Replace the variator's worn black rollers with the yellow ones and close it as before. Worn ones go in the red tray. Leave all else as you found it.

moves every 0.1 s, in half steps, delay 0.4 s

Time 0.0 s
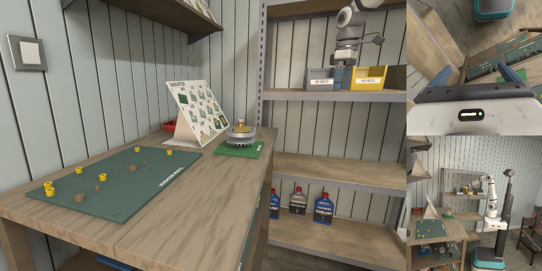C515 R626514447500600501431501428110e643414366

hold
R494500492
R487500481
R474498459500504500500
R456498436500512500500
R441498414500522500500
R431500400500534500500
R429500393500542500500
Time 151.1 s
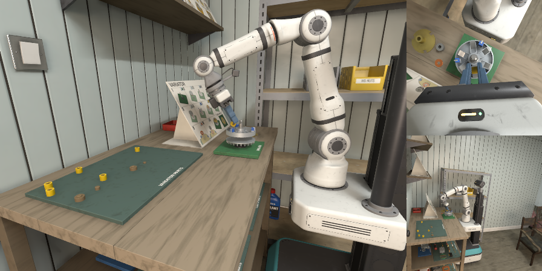C515 R531542449549587508516500401014e591464442

R502526501500498500500
R500520500
R501514498
R500510500
hold
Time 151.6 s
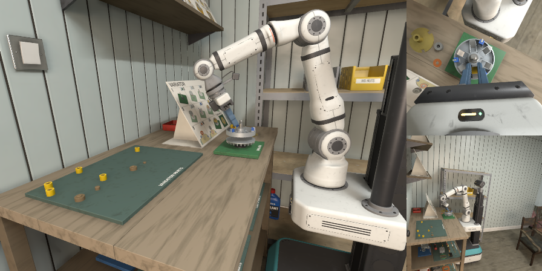C515 R531545449549587508516500401014e590464442

R500502500
hold
hold
R500498500500500500504
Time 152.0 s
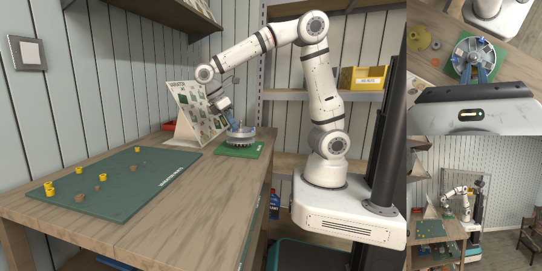C515 R531548449549587508517500401014e589465442

hold
hold
hold
hold
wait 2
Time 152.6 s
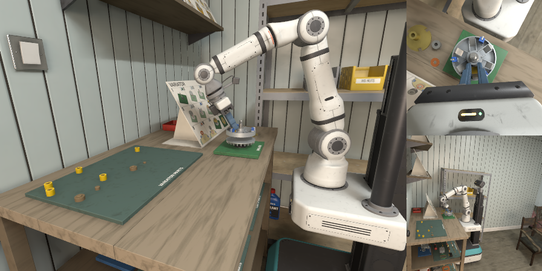C515 R531548449549587508517500401015e589465442

hold
hold
hold
hold
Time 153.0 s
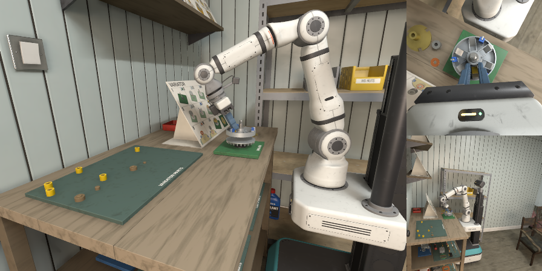C515 R531548449549587508517500401018e589465442

hold
hold
R500488500
R498476499
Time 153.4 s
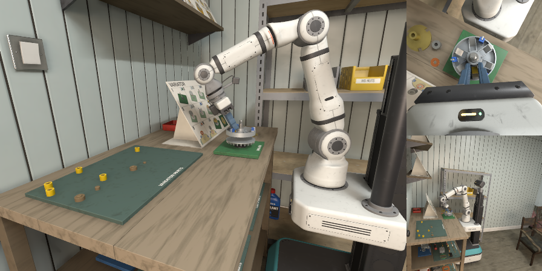C515 R531548449549587508517500401018e589465442

R489468501500498500500
R473466499497494501512
R440474496495480509500
R411486495493464514500
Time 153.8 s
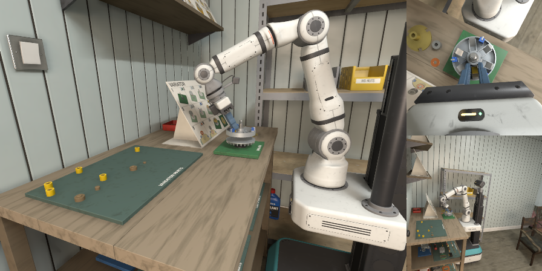C515 R531547449549587508517500401018e589465442

R398500495493444521500
R396506496493428527500
R398508495499420527500
R396514494504416525500
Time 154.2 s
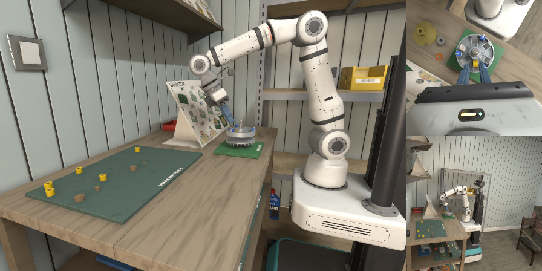C515 R524540448546588510524499403026e587465442

R396516494509416522500
R400514495517416518500
R398514495524418517500
R399516493531418515500
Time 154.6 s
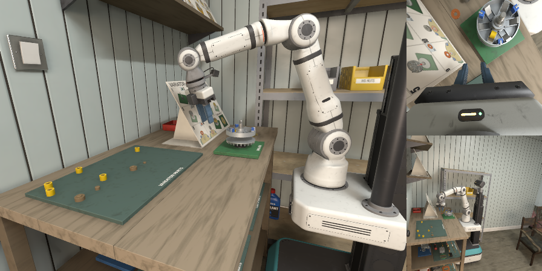C515 R502541447522595524567503426030e580468439

R398516495537420510500
R398516495544424507500
R398520495549428504500
R399522493552432503500
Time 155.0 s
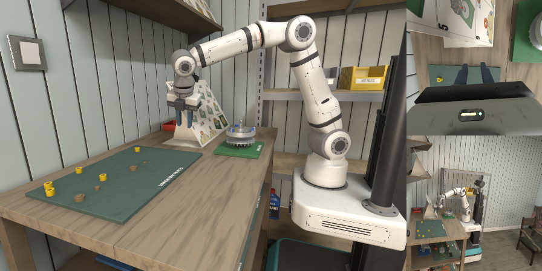C515 R480544446490592538596519479030e575470436

R401526494550444502500
R403532494544456500500
R424540495532472500500
R448542497516486501500
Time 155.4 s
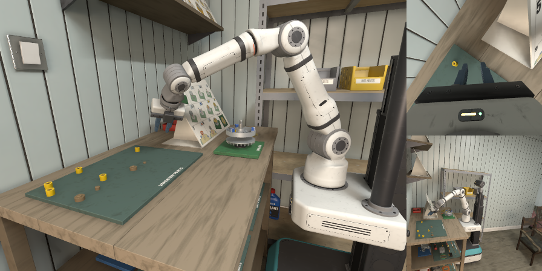C515 R458547445461576551590519540030e568474432

R473534499
R492526499
R500512500
hold
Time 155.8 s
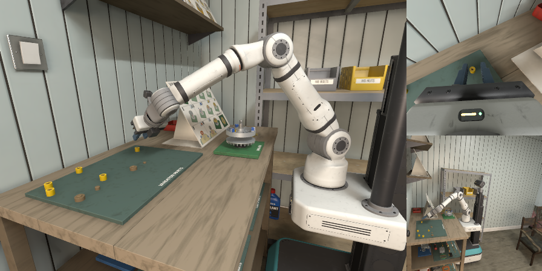C515 R440553444444561556572503569030e555483428

hold
R502500501
hold
hold
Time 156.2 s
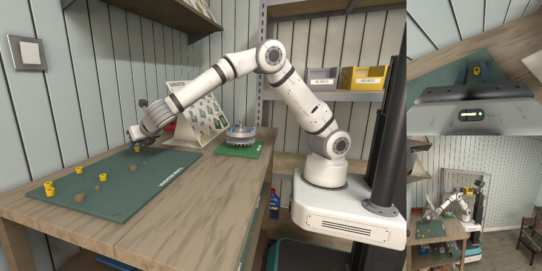C515 R435560444441558557570500572030e551487427

R503504503
R506508506
R506516506
R503522503
R500522500
R500514500
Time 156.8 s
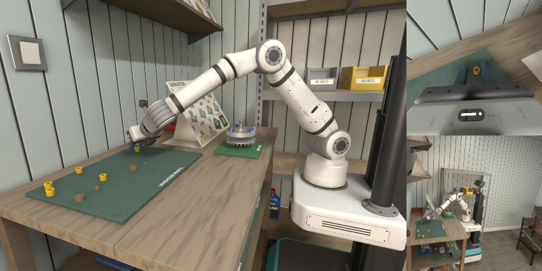C515 R435560444441558557570500572030e551487427

R500506500
R500506500500500500485
hold
hold
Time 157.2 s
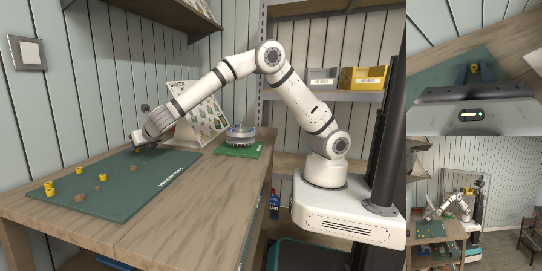C515 R436564445441558557570500572030e550487428

hold
hold
hold
hold
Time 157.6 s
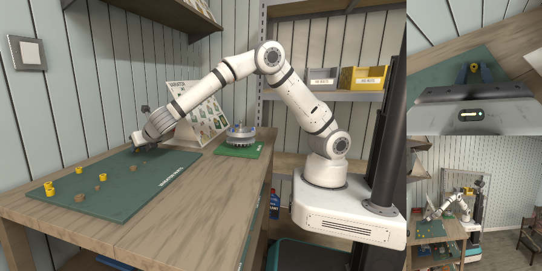C515 R436564445441557557570500572025e550487427

hold
R500494500
R500482500
R507468498498500499500
R522462493498498495500
R550466483491498484500
R578474476483498471500
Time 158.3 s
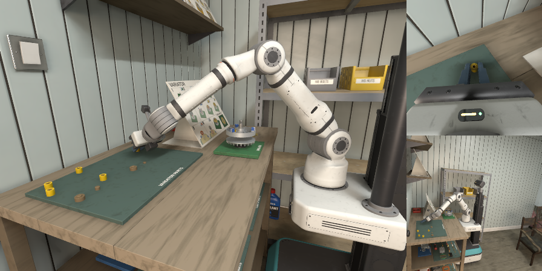C515 R436564445441557557570500572017e550487427

R592484472471498454500
R598494468462496443500
R605502464455494434500
R617504462451492428500
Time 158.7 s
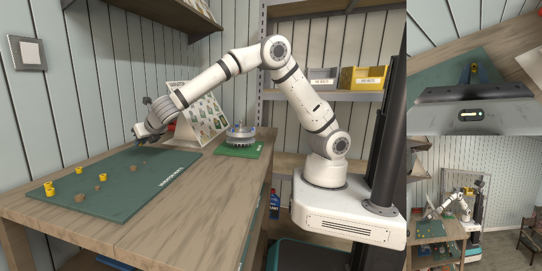C515 R441557443444562555569499572017e556482428

R620506459447490427500
R622508459444488428500
R620512459442490429500
R617516462442492434500
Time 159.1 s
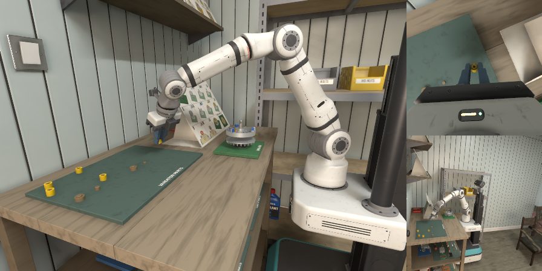C515 R462556436473590534565491576017e565476432

R603522465455494447500
R586526472468494464500
R560532480482498479500
R533534490491500490500
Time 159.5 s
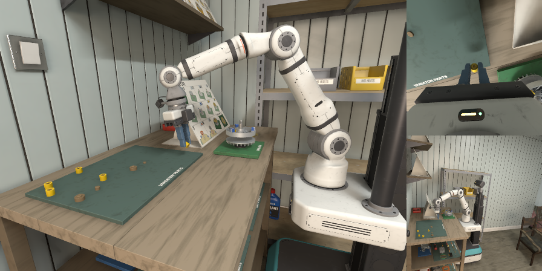C515 R488558427522597495553492584017e564476437

R514530496
R504522499501500498500
R502512501
hold
